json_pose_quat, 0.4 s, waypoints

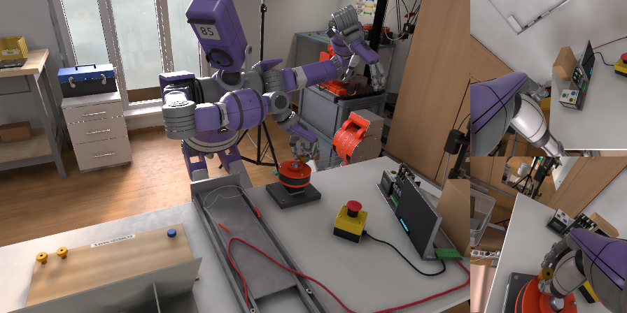R 429 122 132, 0 -1 -100, 44 90 -1, 18, tips 15 30 124, 24 63 125, 6 63 125, -10 40 62. L 379 372 336, 0 0 -100, -94 -34 0, 96, tips 15 12 123, 21 -106 124, 4 -106 125, -13 -107 122. Base. Camera 1212 -469 688, -79 35 -50, 41 91 -1
{"right": {"position": [0.429, 0.122, 0.132], "rotation": [0.002, 0.227, 0.974, -0.003], "gripper": 0.018, "thumb": [0.015, 0.030, 0.124], "index": [0.024, 0.063, 0.125], "middle": [0.006, 0.063, 0.125], "ring": [-0.010, 0.040, 0.062]}, "left": {"position": [0.379, 0.372, 0.336], "rotation": [0.001, 0.818, -0.575, 0.000], "gripper": 0.096, "thumb": [0.015, 0.012, 0.123], "index": [0.021, -0.106, 0.124], "middle": [0.004, -0.106, 0.125], "ring": [-0.013, -0.107, 0.122]}, "base": [0.000, 0.000, 0.000]}

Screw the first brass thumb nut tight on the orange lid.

{"right": {"position": [0.429, 0.122, 0.133], "rotation": [-0.003, 0.627, 0.779, -0.002], "gripper": 0.003, "thumb": [0.016, 0.043, 0.121], "index": [0.023, 0.054, 0.123], "middle": [0.006, 0.057, 0.122], "ring": [-0.010, 0.041, 0.058]}, "left": {"position": [0.380, 0.372, 0.335]}}
